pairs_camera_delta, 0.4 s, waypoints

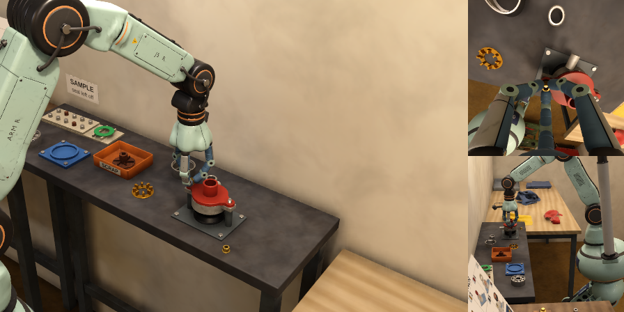R -98 50 1359, -4 86 51, 71 39 -59, 8, tips 0 -12 146, 11 5 146, -10 6 146. Base. Camera 855, 5 -85 -53

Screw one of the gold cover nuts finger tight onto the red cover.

position x=+1 y=-1 z=+0 rotation rx=-1.8 ry=+42.6 rz=+25.0 grip=-8 thumb thumb_x=+0 thumb_y=+9 thumb_z=-4 index index_x=-12 index_y=-5 index_z=-7 middle middle_x=+12 middle_y=-7 middle_z=-7 | base forward=+0 left=+0 turn_left=+0.0
